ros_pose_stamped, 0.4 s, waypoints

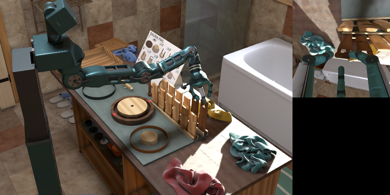R 715 -55 1078, 27 -14 -95, 28 96 -6, 47, tips 0 -32 152, 28 16 153, -28 16 152. Base. Camera -20 -1516 2184, 23 79 -56, 96 -29 -1
pose: {position: {x: 0.7154, y: -0.0552, z: 1.0777}, orientation: {x: 0.133, y: 0.979, z: -0.053, w: 0.144}}
gripper: {position: 0.0473}
thumb: {thumb_x: 0.0000, thumb_y: -0.0319, thumb_z: 0.1524}
index: {index_x: 0.0276, index_y: 0.0159, index_z: 0.1528}
middle: {middle_x: -0.0278, middle_y: 0.0161, middle_z: 0.1525}
base: {forward: 0.0000, left: 0.0000, turn_left: 0.000}

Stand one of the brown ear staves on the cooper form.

pose: {position: {x: 0.7150, y: -0.0557, z: 1.0211}, orientation: {x: 0.131, y: 0.980, z: -0.052, w: 0.143}}
gripper: {position: 0.0299}
thumb: {thumb_x: 0.0000, thumb_y: -0.0228, thumb_z: 0.1524}
index: {index_x: 0.0189, index_y: 0.0108, index_z: 0.1528}
middle: {middle_x: -0.0207, middle_y: 0.0112, middle_z: 0.1525}
